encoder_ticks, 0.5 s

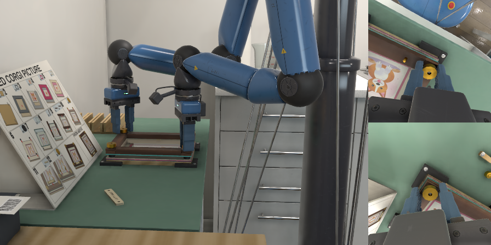R joints -20 8 95 0 -102 68, 460 -79 58, 0 0 -100, -74 -67 0, 34. L joints -37 -21 122 0 -101 -126, 259 80 55, 0 0 -100, -28 96 0, 24. Torso joints 739. Base. Camera 176 1348 418, 7 -97 -23, -100 -7 0
1823,2137,3124,2048,883,2821,34,1623,1810,3442,2046,894,613,24,739,0,0,2048

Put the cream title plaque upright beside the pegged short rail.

1823,2136,3145,2042,862,2343,30,1623,1810,3441,2046,895,615,13,739,0,0,2048
